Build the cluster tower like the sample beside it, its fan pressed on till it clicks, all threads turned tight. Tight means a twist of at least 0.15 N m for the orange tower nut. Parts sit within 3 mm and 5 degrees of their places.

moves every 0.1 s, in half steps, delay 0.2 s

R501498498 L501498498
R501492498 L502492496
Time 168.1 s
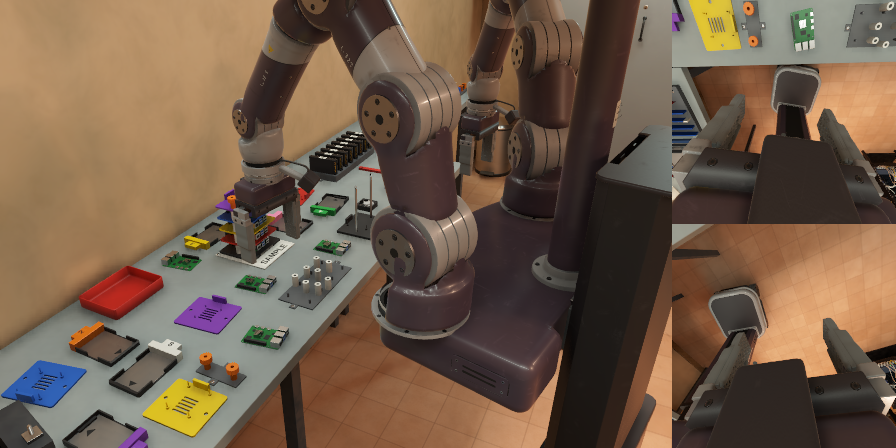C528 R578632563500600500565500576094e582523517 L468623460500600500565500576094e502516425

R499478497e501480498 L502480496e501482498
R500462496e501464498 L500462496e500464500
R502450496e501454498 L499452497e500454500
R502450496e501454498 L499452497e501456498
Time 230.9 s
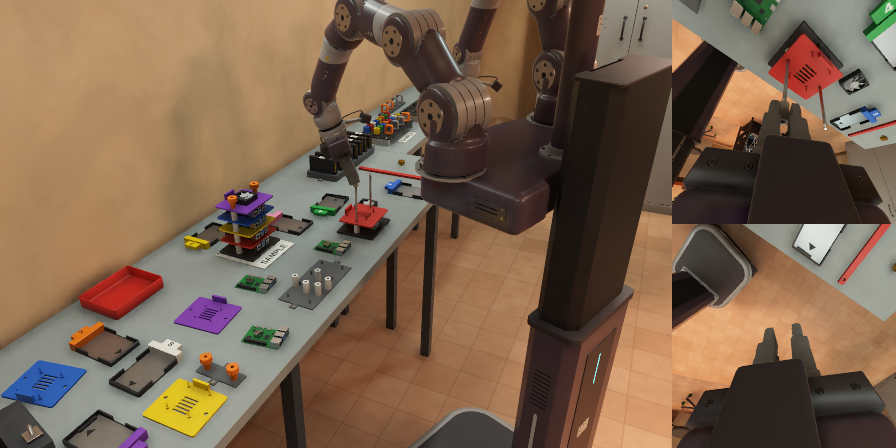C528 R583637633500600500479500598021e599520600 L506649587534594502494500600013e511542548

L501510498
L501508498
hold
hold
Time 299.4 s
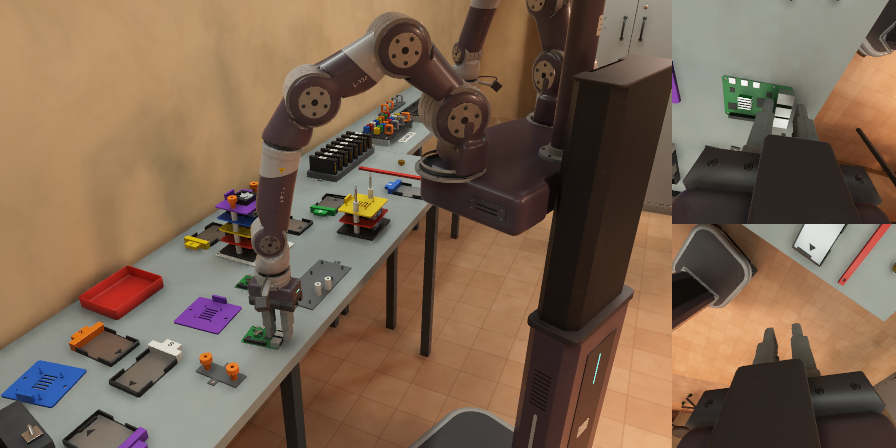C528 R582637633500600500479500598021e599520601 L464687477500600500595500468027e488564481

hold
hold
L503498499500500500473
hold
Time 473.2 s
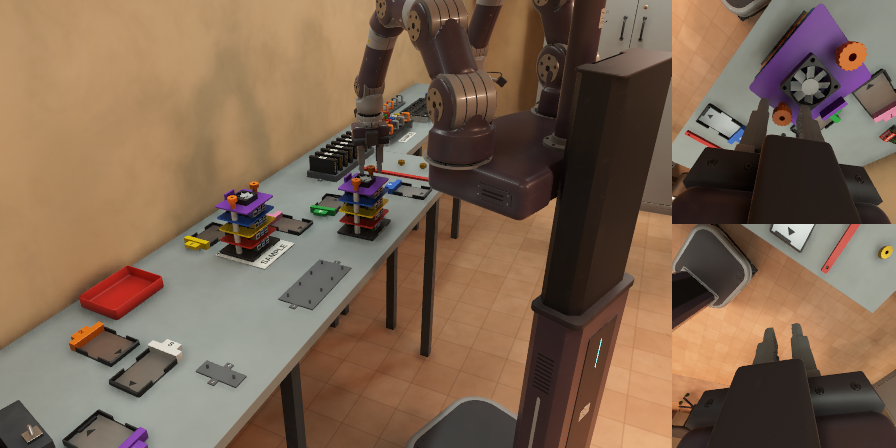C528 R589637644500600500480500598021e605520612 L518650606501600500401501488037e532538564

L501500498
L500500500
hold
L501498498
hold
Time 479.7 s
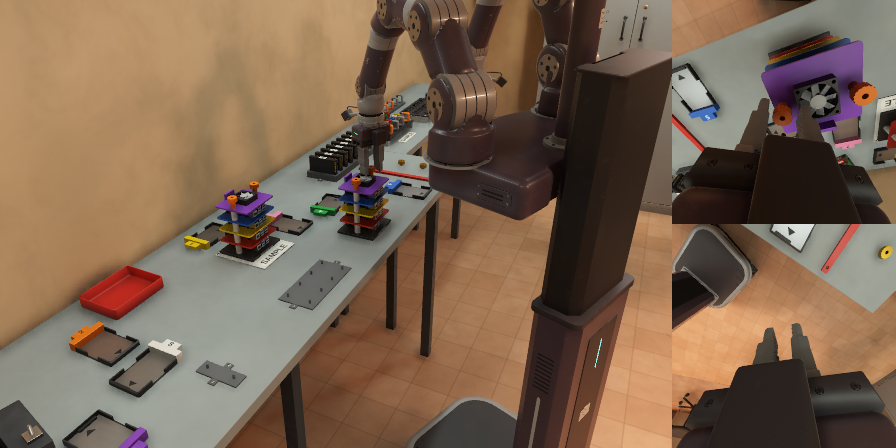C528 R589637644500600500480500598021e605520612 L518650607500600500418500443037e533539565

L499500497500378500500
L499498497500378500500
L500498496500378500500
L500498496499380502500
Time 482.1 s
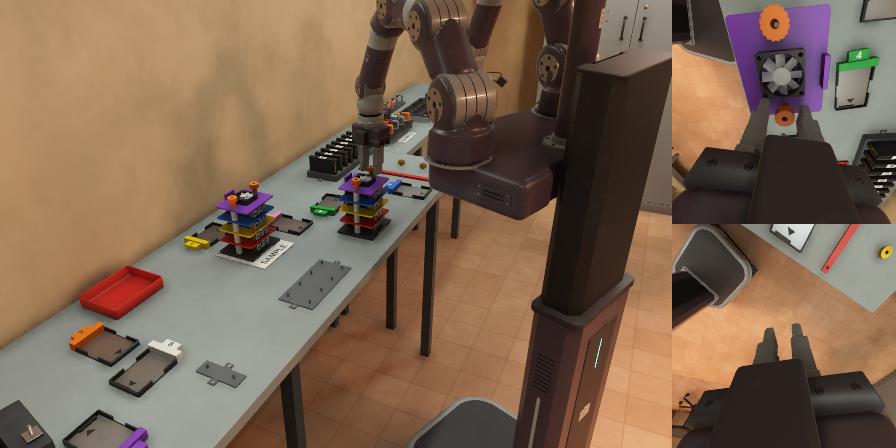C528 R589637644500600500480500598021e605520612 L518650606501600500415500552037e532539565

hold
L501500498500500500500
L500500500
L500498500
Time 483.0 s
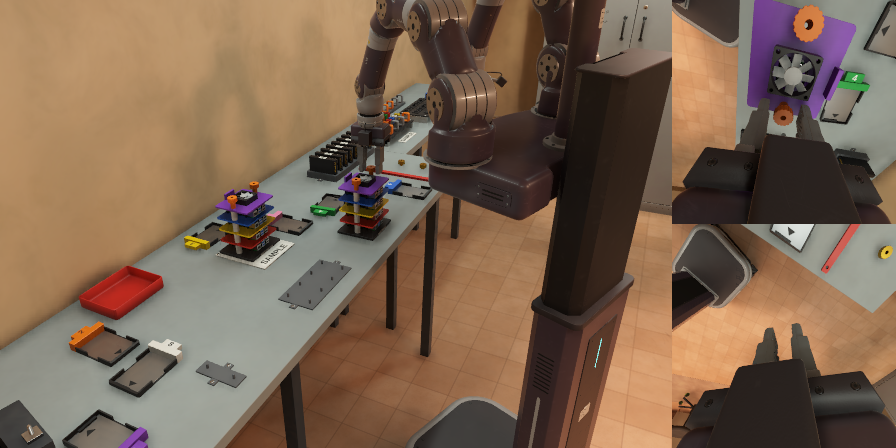C528 R589637644500600500480500598021e605520612 L518650607501600500410501543037e532539565

L499502497
L499506497
L500512496
L500514496
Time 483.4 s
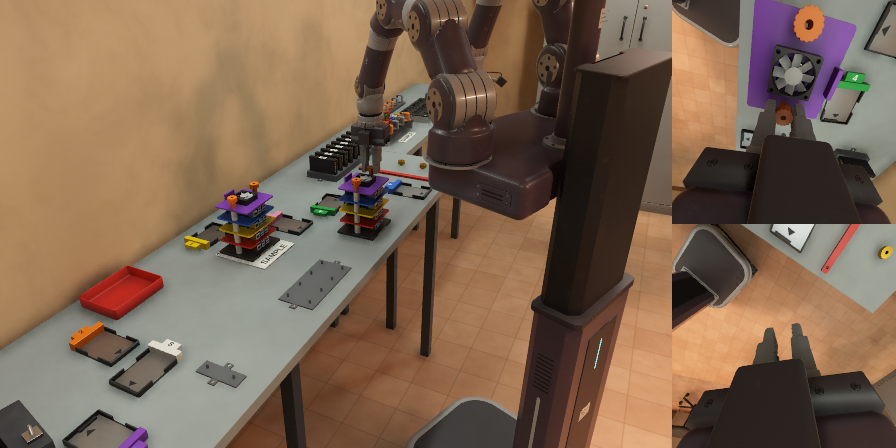C528 R589637644500600500480500598021e605520612 L518650607501600500410501543022e532539565

hold
hold
L500516496
L500514496500524500500
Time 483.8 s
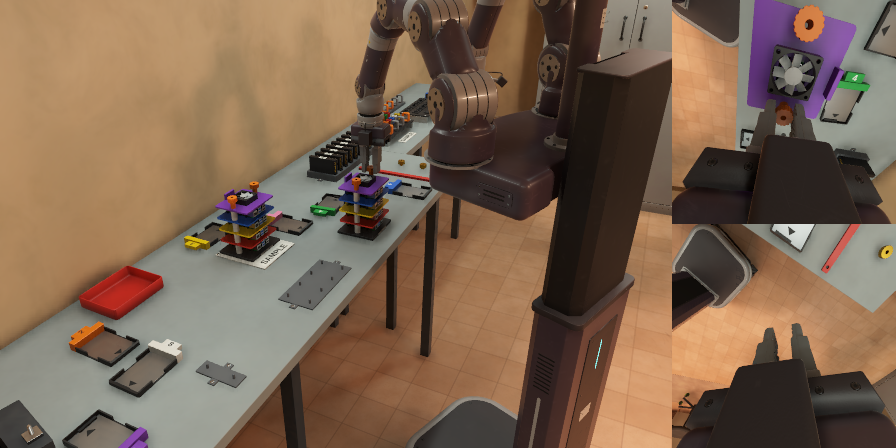C528 R589637644500600500480500598021e604520612 L518650607501600500410501543022e532539565

L500514496500564500500
L500514496500594500500
L500514496500606500500
L500514496501606498500
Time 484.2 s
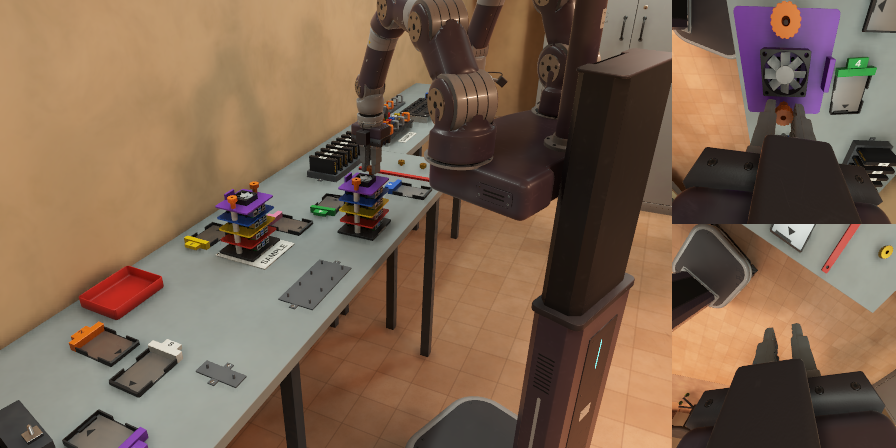C528 R589637644500600500480500598021e604520612 L518650607500600500432500574022e532539565

L500514496501608498500
L500514496501608498500
L500514496500608500500
L501514494500608500500
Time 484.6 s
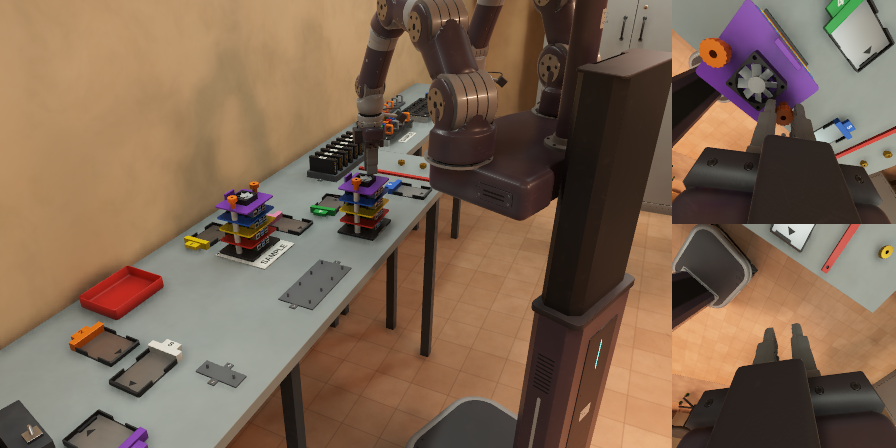C528 R589637644500600500480500598021e605520612 L518650607500600500502500600022e532539565

L501514494501606498500
L501514494501606498500
L501514494500608500500
L501514494500608500500
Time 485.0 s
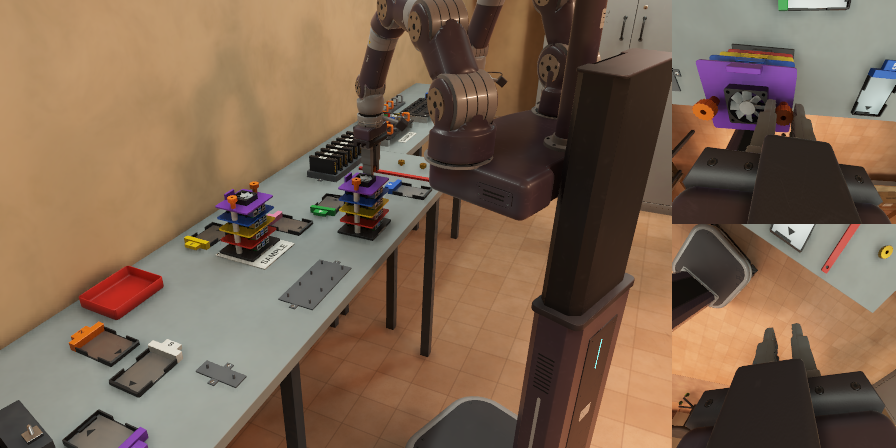C528 R589637644500600500480500598021e605520612 L518650607500600500570500571022e532539565

L499514493500608500500
L499514493500594500500
L499514493500568500500
L499516493501548498500
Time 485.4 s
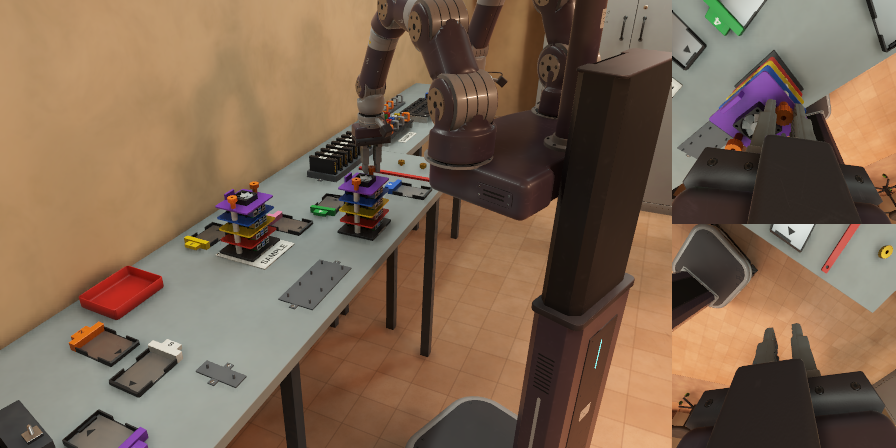C528 R589637644500600500480500598021e605520612 L518650607500600500600500508022e533539565

L499516493499538497500
L499514493498536499500
L499514493498536499500
L499514493498540499500
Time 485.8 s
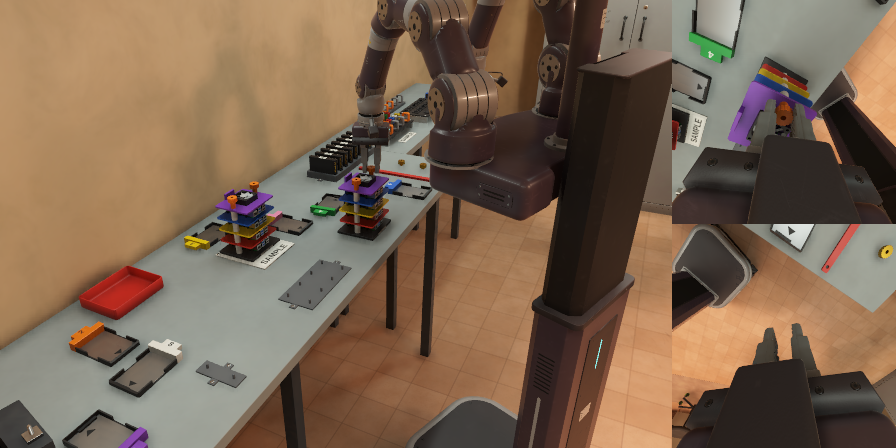C528 R589637644500600500480500598021e605520612 L518650607500600501597500478022e532539565

L499516493498546499500
L499516493498548499500
L499514493498550499500
L499514493498550499500
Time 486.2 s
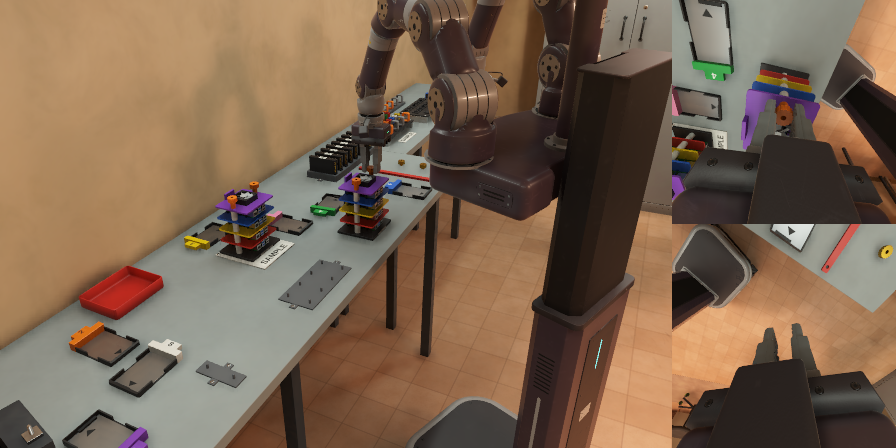C528 R589637644500600500480500598021e605520612 L518650607500600501586500449022e532539565

L499516493498550499500
L498516492498542499500
L497514494498530499500
L497514494500522500500
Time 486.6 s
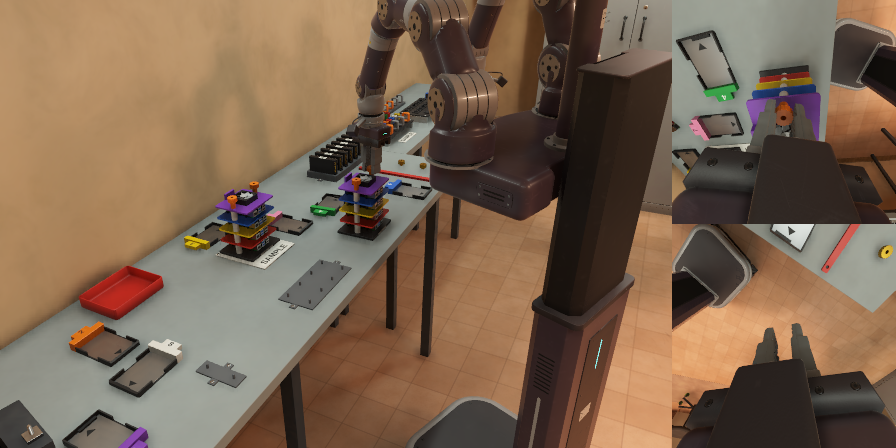C528 R589637644500600500480500598021e605520612 L518650607500600501565500424022e532539565

L497514494500520500500
L497516494498518499500
L498516495498518499500
L498514495500518500500
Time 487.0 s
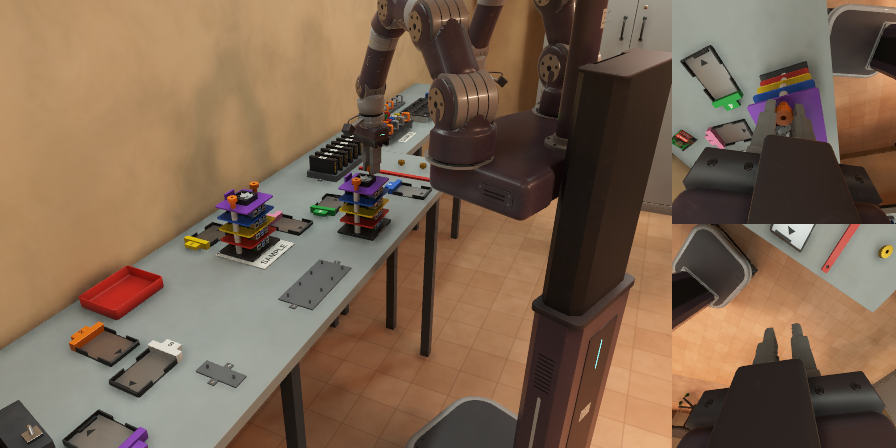C528 R589637644500600500480500598021e605520612 L518650607500600500555500416022e532540565

L498500499500494500500
hold
hold
hold
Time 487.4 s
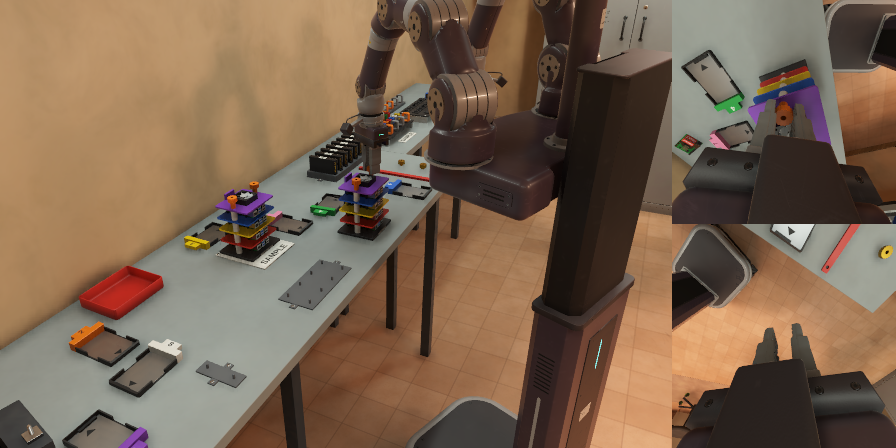C528 R589638644500600500480500598021e605520612 L518650607500600500555499416022e533539565

hold
L497500496500500500510
hold
hold
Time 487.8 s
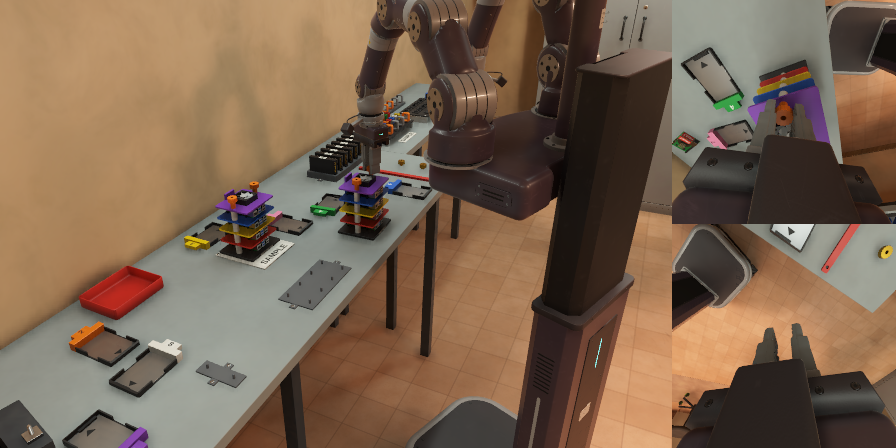C528 R589637644500600500480500598021e605520612 L518650607500600500555500416032e533539565

hold
L500484496
L500458496
L491434486502490501500
L479424466500472500500
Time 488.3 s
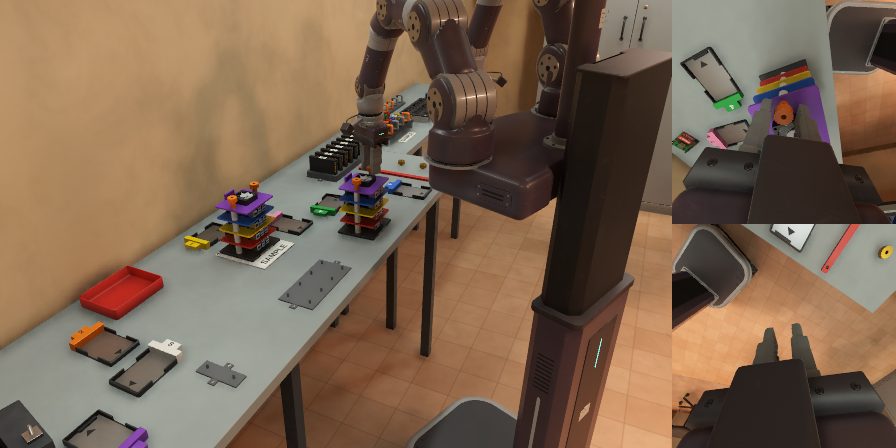C528 R589637644500600500480500598021e605520612 L518648607500600500555499416032e533537564

L462438439500450500500
L448466415500432500500
L439492402500420500500
L437500398498416499500
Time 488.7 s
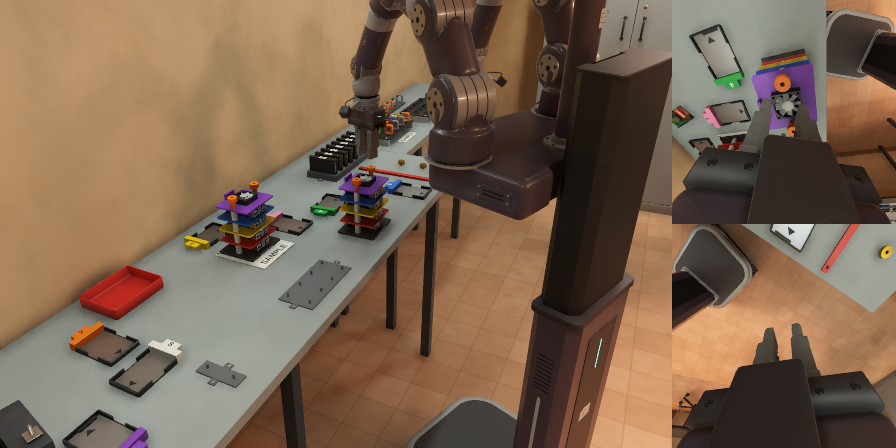C528 R589637644500600500480500598021e605520612 L513635599500600501574500432032e531525554

L437500398498416499500
L438500399497416501500
L438502399497418501500
L438500399499418502500
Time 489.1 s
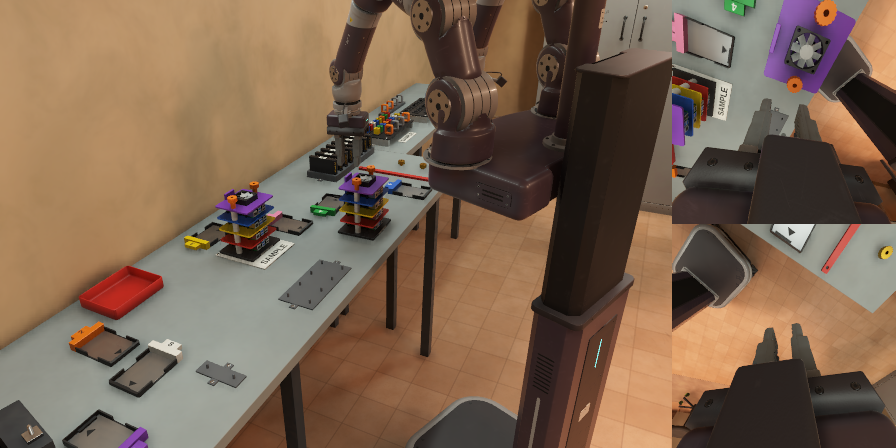C528 R589637644500600500480500598021e605520612 L500635578501600501599499485032e523521543

L440500404499420502500
L445500412497426501500
L454502425498438499500
L465500443499452502500
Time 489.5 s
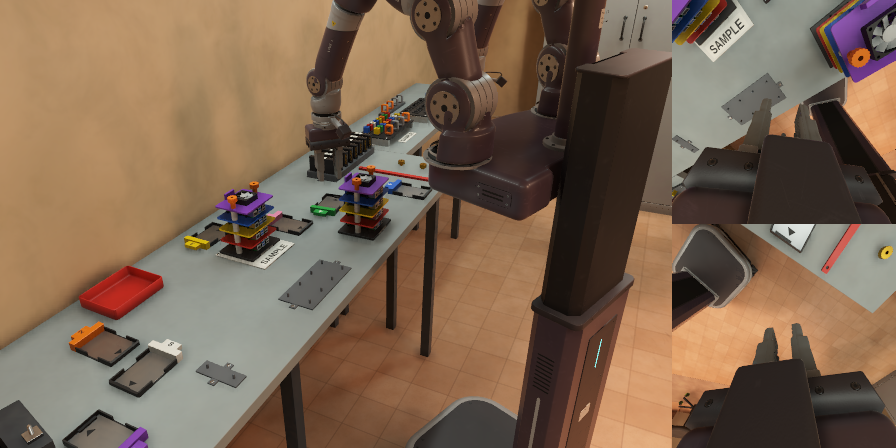C528 R589637644500600500480500598021e605520612 L487635558500600501591499541032e516520532

L477500463499468502500
L492498482
hold
hold
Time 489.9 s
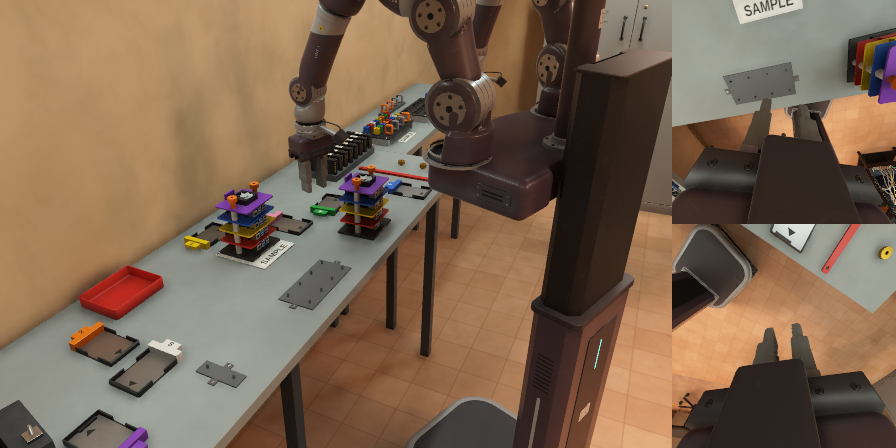C528 R589637644500600500480500598021e605520612 L481635548500600501575499566032e513520528

hold
hold
L516500522500510500505
L533500549500520500500
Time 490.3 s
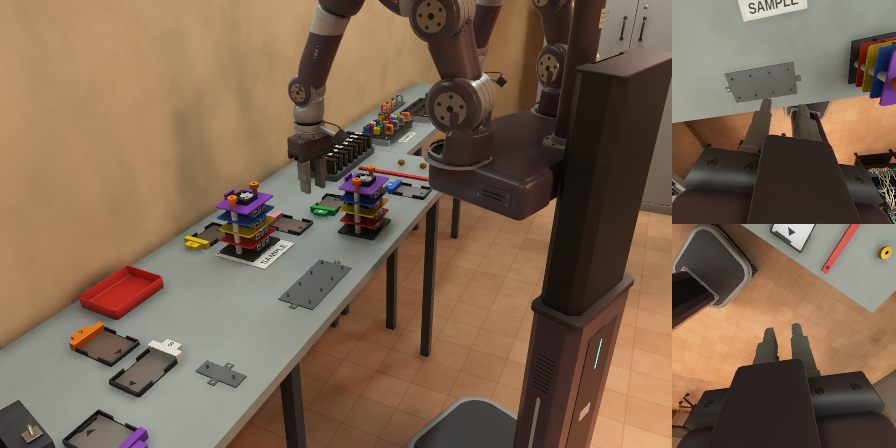C528 R589637644500600500480500598021e605520612 L481635548500600501575500567032e513520528

L550502577500532500500
L560502591500538500500
L567502599500542500500
L567502599500542500500
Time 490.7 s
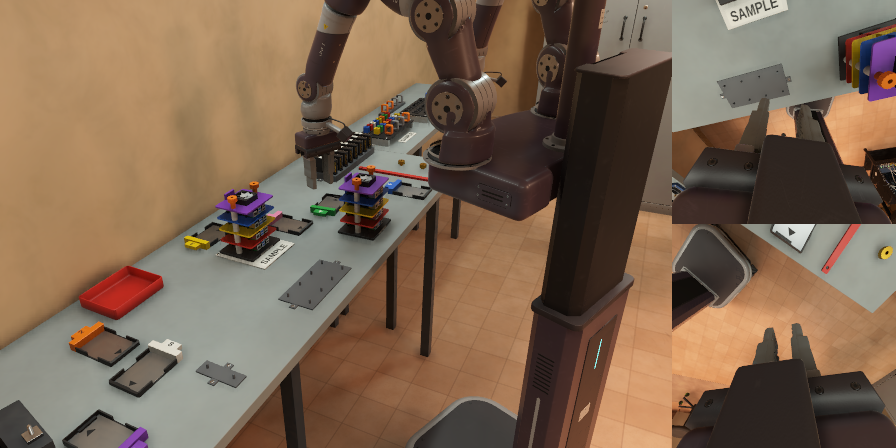C528 R589637644500600500480500598021e605520612 L488636560500600500585500553037e518521536

L565502598501542498500
L564502600503542499500
L566504601503542499500
L565504598503542499500
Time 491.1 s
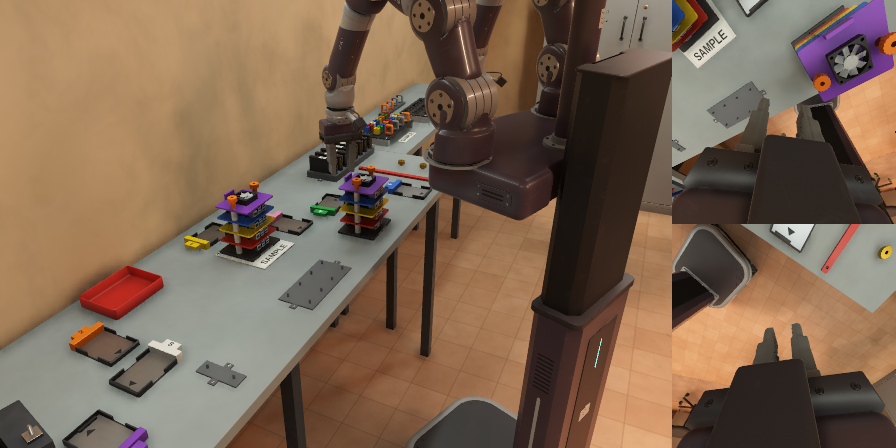C528 R589637644500600500480500598021e605520612 L501636581500600499596501526037e526524548

L562504592501538498500
L554506581501534498500
L538516556501524498500
L522524532503516499500
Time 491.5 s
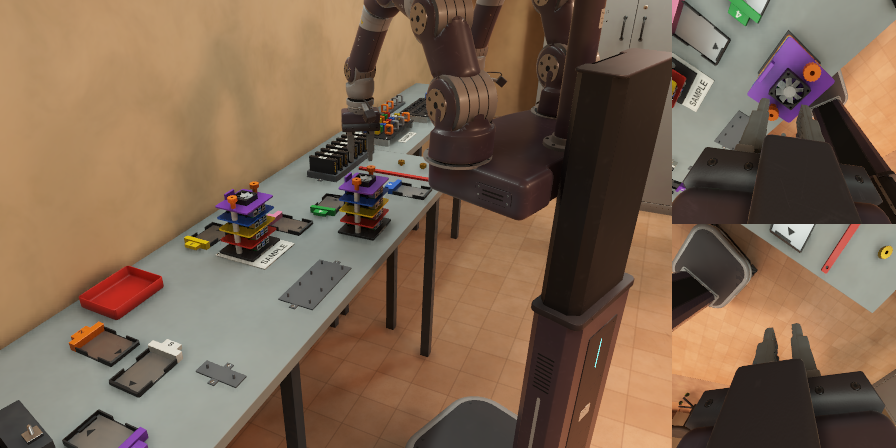C528 R589637644500600500480500598021e605520612 L514637601499600499600501499037e533530559

L510520512
hold
hold
hold
